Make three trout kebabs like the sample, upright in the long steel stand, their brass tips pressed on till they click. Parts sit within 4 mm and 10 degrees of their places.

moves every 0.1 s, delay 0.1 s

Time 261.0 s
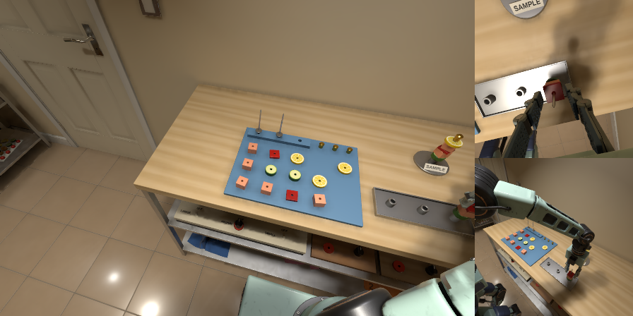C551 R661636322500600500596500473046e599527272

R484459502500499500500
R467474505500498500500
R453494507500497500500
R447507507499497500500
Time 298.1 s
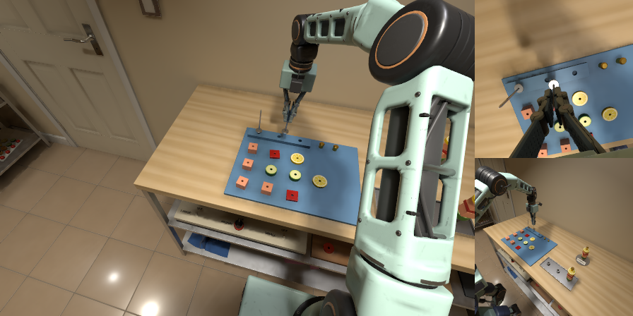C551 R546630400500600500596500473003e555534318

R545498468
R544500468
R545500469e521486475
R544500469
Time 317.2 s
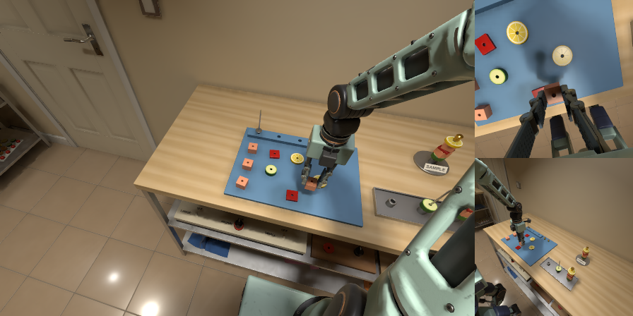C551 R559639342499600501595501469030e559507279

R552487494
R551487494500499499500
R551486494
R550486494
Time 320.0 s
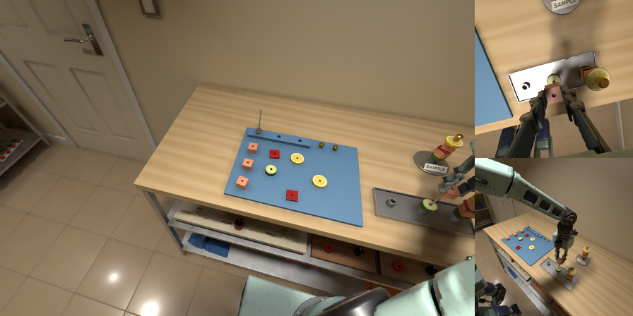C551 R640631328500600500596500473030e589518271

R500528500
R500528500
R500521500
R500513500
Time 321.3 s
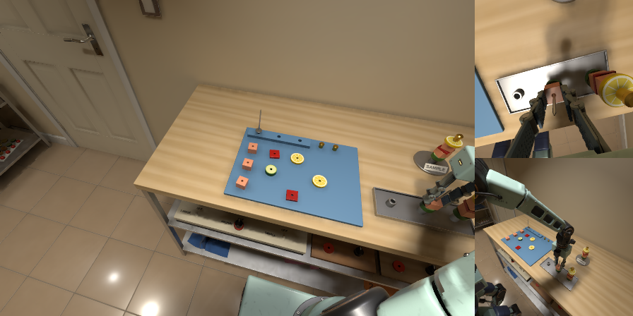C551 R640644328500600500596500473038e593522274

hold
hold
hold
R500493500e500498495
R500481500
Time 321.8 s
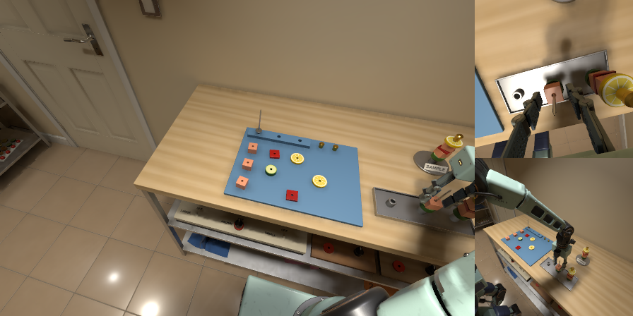C551 R639643328500600500596500473050e593522273

R499466500
R496454501
R484457503
R465475504500499500500
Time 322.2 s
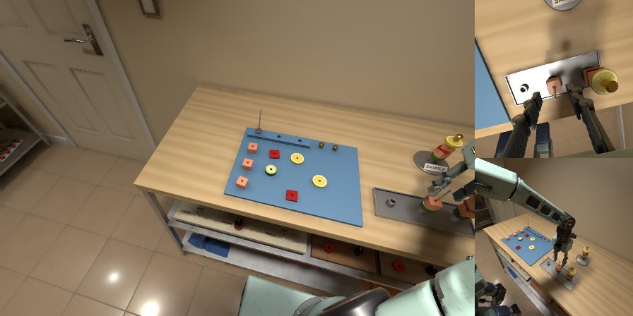C551 R639630328500600500596500473050e588517270

R451494506
R447507507500499501500
R447514507500499501500
R448517507500499501500
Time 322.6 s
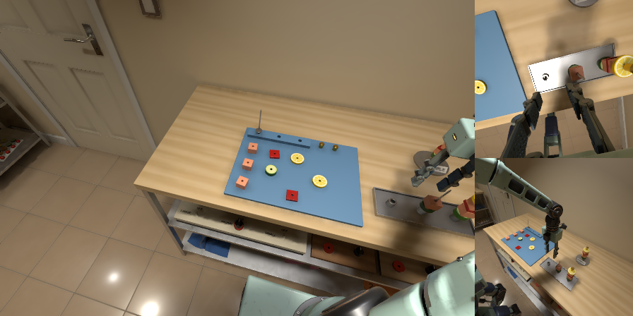C551 R618626331500600500597500474050e574509269

R447517507
R447517507500499500500
R447517507500498500500e489498506
R447517507e492499508
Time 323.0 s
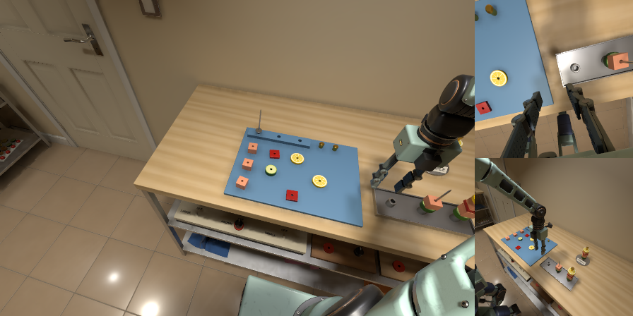C551 R598632334500600500597500475050e569507271

R449517506500499501500
R448517507500499501500
R447517507500499501500
R447517506500499501500
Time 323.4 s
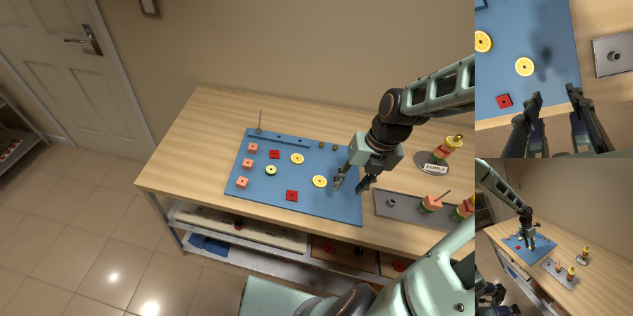C551 R575640337500600500597500477050e564507276

R448517506500499501500
R449517507
R456514506500499501500
R466511504
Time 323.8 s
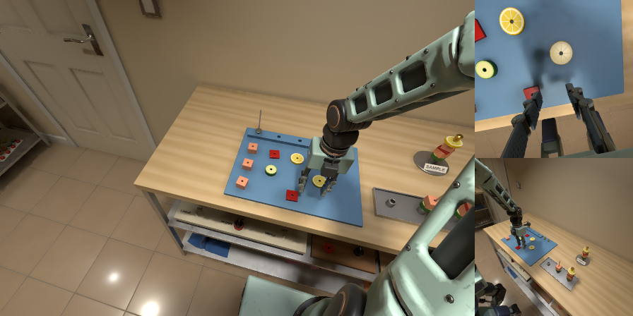C551 R553647340500600500598500478050e559509285

R481506502501499500500
R493503501
hold
R500500500500500501500
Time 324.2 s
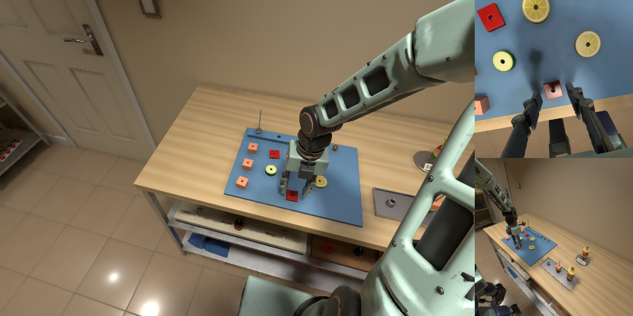C551 R543651341501600500598499479050e555510290

hold
hold
R500507500
R499513500
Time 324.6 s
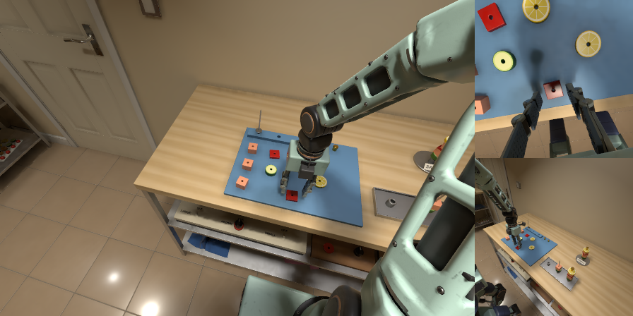C551 R543651341500600500598500479050e556511291

R499514500
R500510500
R500505500
hold
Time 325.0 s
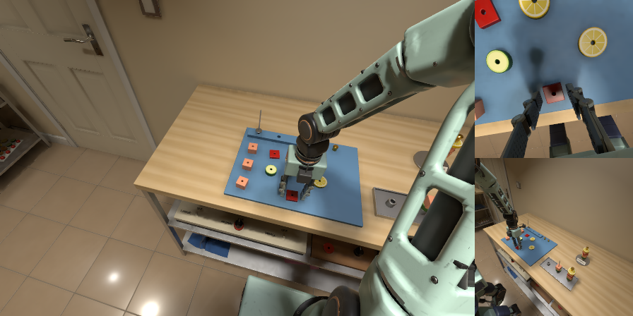C551 R542656341500600500598500479050e556513294

hold
hold
R500500500500500500483
hold
hold
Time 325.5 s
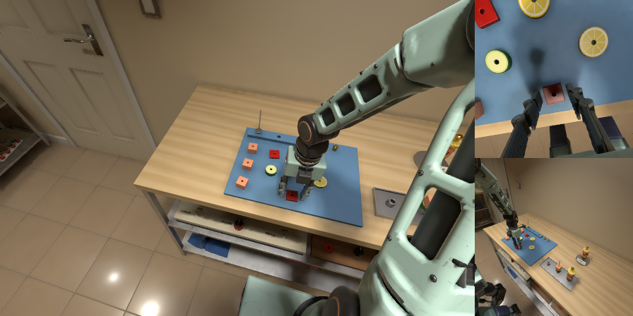C551 R542656341500600500598500479042e556513294

hold
hold
hold
R503494500
R509484499
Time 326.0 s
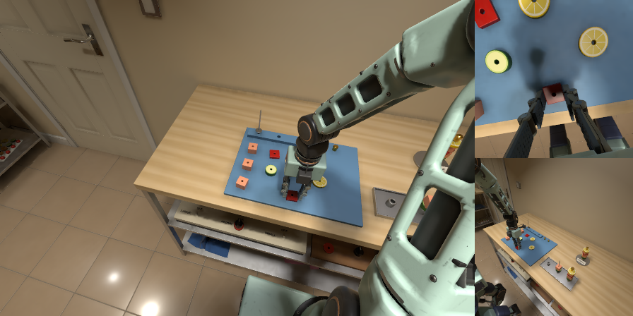C551 R543656341500600500598500479034e556513293

R522478498
R537478497
R548480497e518494476
R552482496499501500500
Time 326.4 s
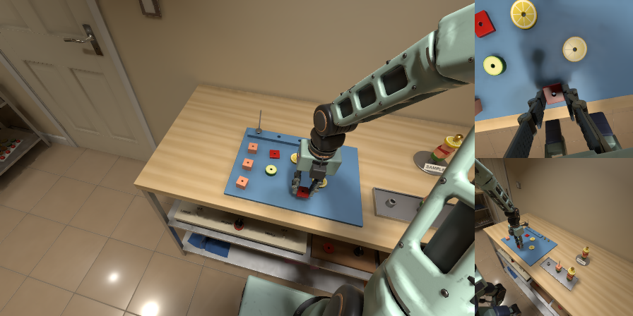C551 R552648340500600501598500479034e559509286

R554483495
R553483495500501500500
R553483495500501499500
R552483495500502499500
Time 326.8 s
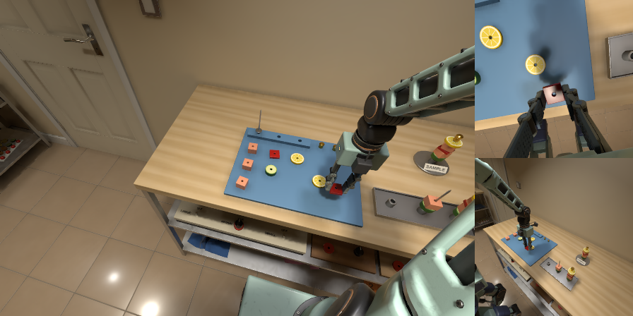C551 R577640338499600500598501478034e567508276

R551483496
R552483496
R552484496500501499500
R552484496500502499500
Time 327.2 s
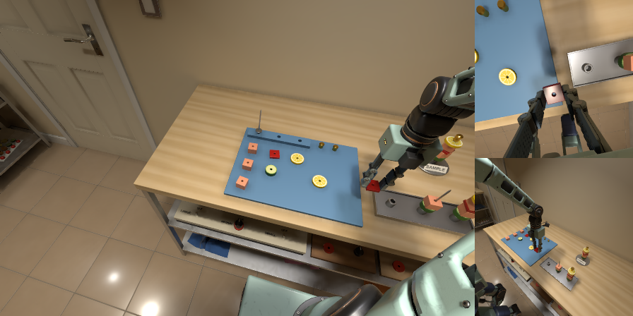C551 R597633336499600500597501477034e570508272

R553483495e520508495
R553483495
R552485496500501499500
R552488496499502499500
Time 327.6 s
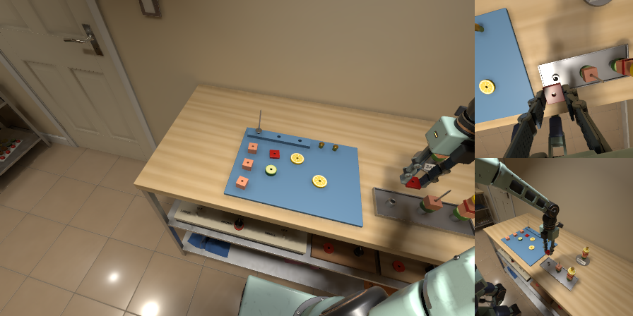C551 R622625333500600500597501475034e580512270

R545491496
R534495497
R520497498
hold
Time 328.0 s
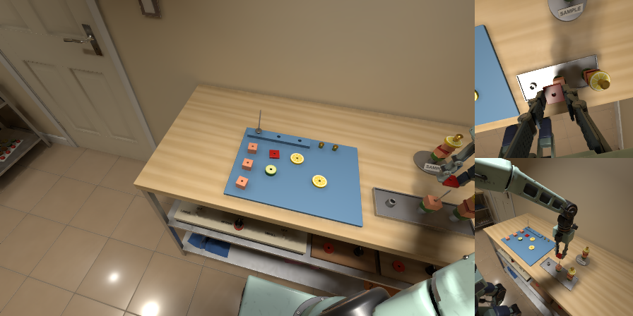C551 R640621332500600499596500473034e588517271

R501500500
hold
hold
R498503495
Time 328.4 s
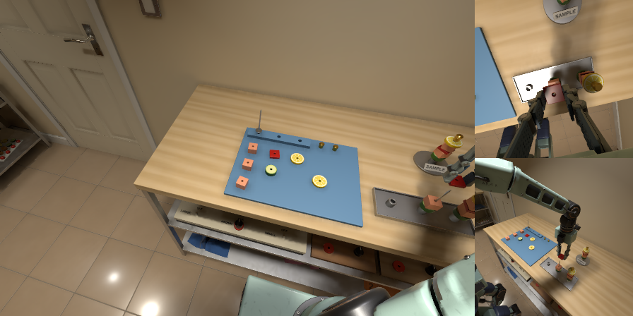C551 R641621331500600500596500473034e588517271

R497505490
R497507490
R498508494
R499509498
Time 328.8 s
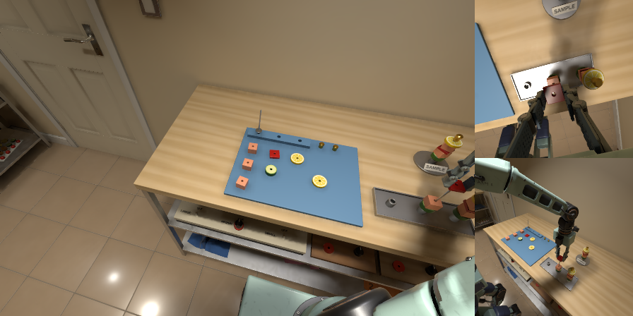C551 R640624328500600500596500473034e587516270

R499511499
R500515500
R500520500
R500524500
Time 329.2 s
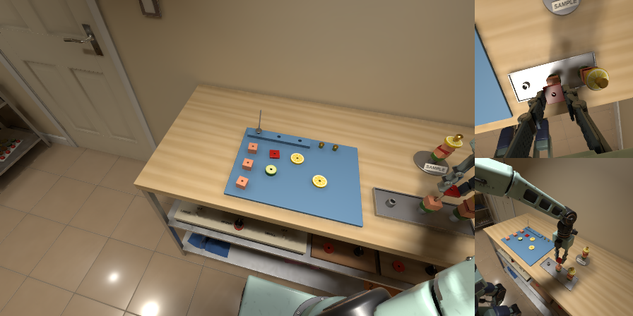C551 R640629328500600500596500473034e589518271

R500526500
R500521500
R500514500
R500506500
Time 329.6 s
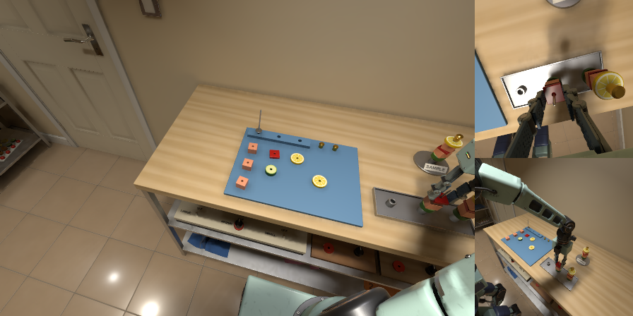C551 R640638328500600499596500473034e591520272

R500502500
hold
hold
R500499500501500500511
hold
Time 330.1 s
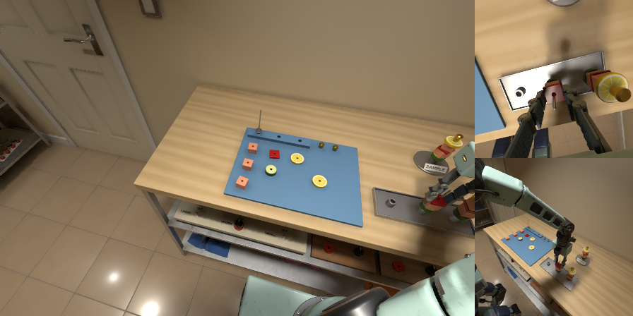C551 R640640328500600500596500473034e592521273

R500500500
hold
R500498500
R500487500e498497495
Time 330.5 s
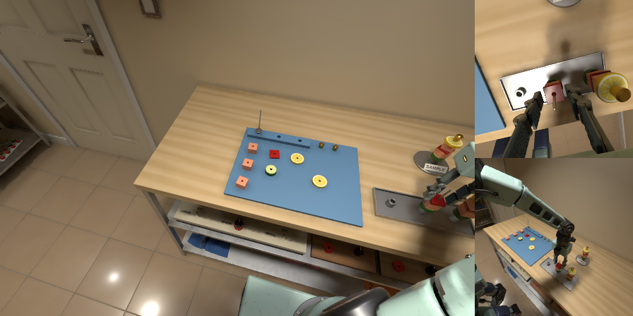C551 R640640328500600500596500473046e592521272

R499474500
R493463502
R484459505
R468473510499501500500
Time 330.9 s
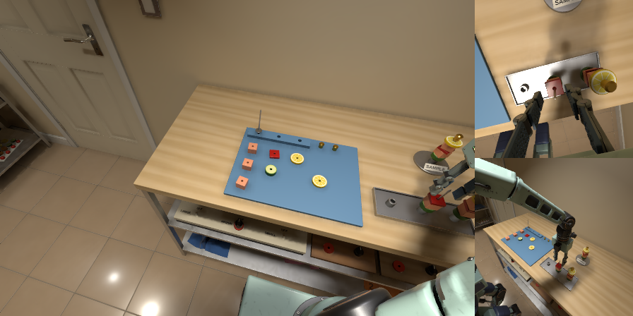C551 R638630328500600501596500473046e588517270

R454493515
R448506518
R448509517500501501500
R448510516
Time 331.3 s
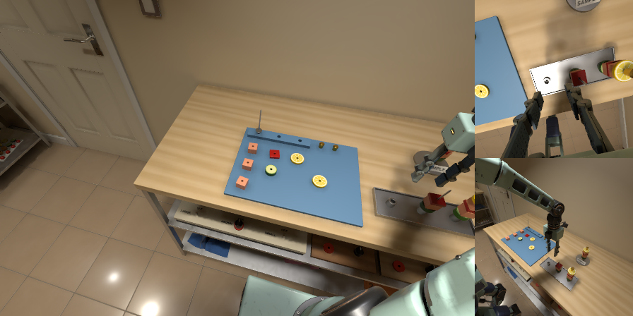C551 R618625335501600500596499472046e576510272

R449510516
R448510517e488497507
R447510517500501501500e489498509
R449510516e489499511
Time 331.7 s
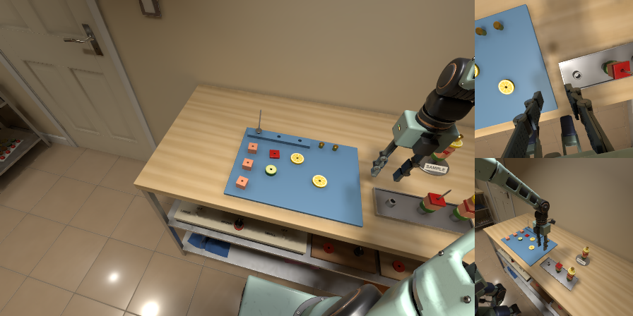C551 R596629342500600500596500471046e570509276

R449510516e489500513
R449510516501501500500e489501514
R448511516
R448510517
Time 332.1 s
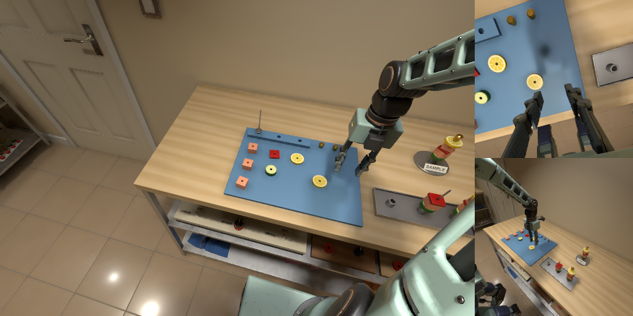C551 R574634350501600500595499470046e564509282

R448510517500501501500
R449510517
R449510517
R448510516
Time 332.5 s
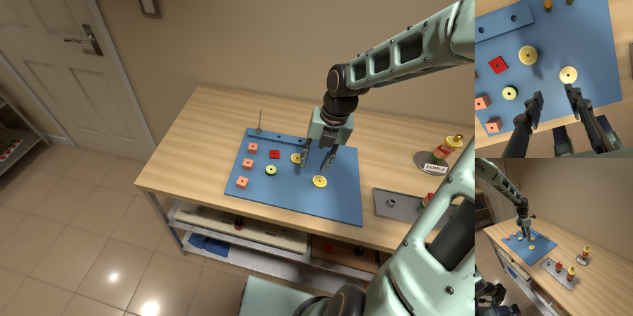C551 R551638357501600500595499469046e559512292

R448510516501501501500
R449510516
R448510516e483514524
R449510516500501500500e482516524
